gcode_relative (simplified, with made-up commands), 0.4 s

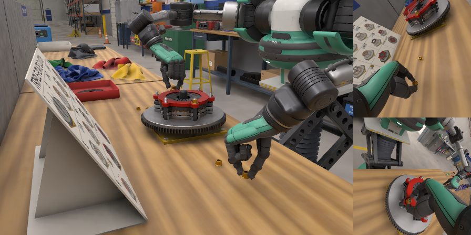R 450 -82 122, 0 1 -100, -66 76 1, 9, tips 15 30 124, 15 64 125, 7 43 74, -10 40 66, -21 39 60. L 466 365 38, 0 0 -100, -52 86 0, 1, tips 15 -36 124, 16 -59 125, 7 -45 63, -10 -42 56, -22 -42 51. Base. Camera 796 820 342, -35 -88 -32, -93 37 -1

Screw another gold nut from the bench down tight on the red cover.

T1 G91 G1 X-1.7 Y0.2 Z-1.0 A0.2 B-0.3 C45.3 S8.7
T2 G91 G1 X0.0 Y0.0 Z0.0 A0.0 B0.0 C0.0 S0.0
